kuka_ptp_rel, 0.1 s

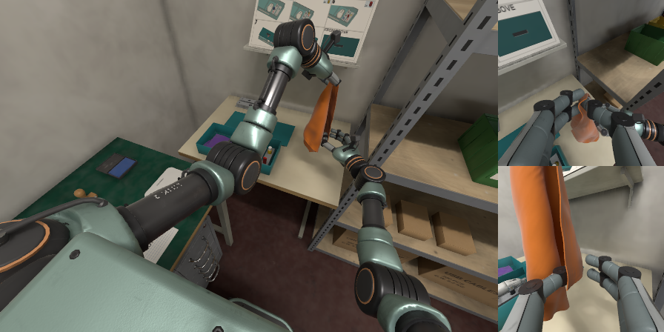R joints 34 -6 55 79 -33 5, 781 -43 983, 81 59 -7, 59 -81 0, 13, tips 0 -15 145, 12 15 147, -12 16 146. L joints 62 -14 65 15 -80 61, 777 12 1191, 64 -47 -61, -64 -77 -8, 0, tips 0 7 146, 12 -3 148, -12 -3 147. Torso joints 733. Base. Head 22 50. Camera 127 29 1490, 59 24 -77, 37 -93 0

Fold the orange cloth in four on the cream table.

R: PTP_REL {A1 -0.20, A2 -0.12, A3 0.38, A4 -0.40, A5 0.01, A6 0.33}
R: GRIP(4.9)
R: SET_thumb({thumb_x 0.0, thumb_y 1.5, thumb_z 0.0})
R: SET_index({index_x 0.0, index_y -1.4, index_z 0.0})
R: SET_middle({middle_x 0.0, middle_y -1.1, middle_z 0.0})
